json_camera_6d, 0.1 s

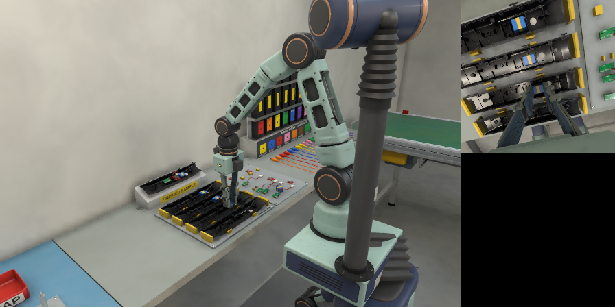R -1 167 1214, 3 93 37, 67 -29 68, 25. Base. Camera 1448, -3 -93 -37
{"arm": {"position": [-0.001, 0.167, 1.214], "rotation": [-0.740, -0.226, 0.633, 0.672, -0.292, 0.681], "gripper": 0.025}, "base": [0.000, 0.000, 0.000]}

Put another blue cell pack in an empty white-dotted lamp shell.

{"arm": {"position": [-0.001, 0.167, 1.214], "rotation": [-0.740, -0.225, 0.634, 0.672, -0.292, 0.681], "gripper": 0.035}, "base": [0.000, 0.000, 0.000]}
